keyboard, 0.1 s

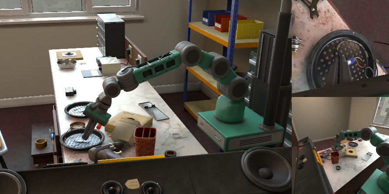R -261 786 1478, -46 89 -5, -87 -44 24, 2. Camera 830, 0 37 93, 100 -1 0

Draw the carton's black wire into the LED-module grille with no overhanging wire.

> z3
